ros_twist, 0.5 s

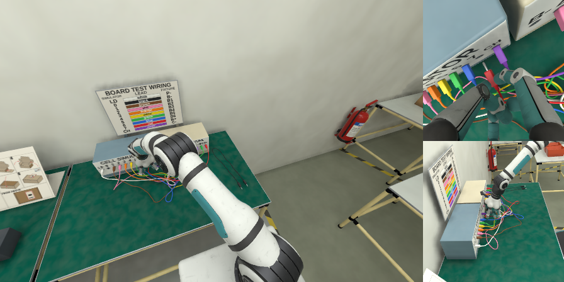R 755 315 938, 38 3 -92, -92 -8 -38, 39, tips 0 28 100, 11 -1 143, 16 22 109, -16 22 108, -12 -2 143. Base. Camera 22 162 1731, 69 -24 -68, -32 -95 0

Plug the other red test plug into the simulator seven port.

twist: {linear: {x: 0.032, y: 0.000, z: -0.001}, angular: {x: 0.01, y: -0.09, z: 0.00}}
gripper: {position: 0.039}
thumb: {thumb_x: 0.000, thumb_y: 0.000, thumb_z: 0.000}
index: {index_x: 0.000, index_y: 0.000, index_z: 0.000}
middle: {middle_x: 0.000, middle_y: 0.000, middle_z: 0.000}
ring: {ring_x: 0.000, ring_y: 0.000, ring_z: 0.000}
little: {little_x: 0.000, little_y: 0.000, little_z: 0.000}
cmd_vel: {linear: {x: 0.000, y: 0.000}, angular: {z: 0.000}}
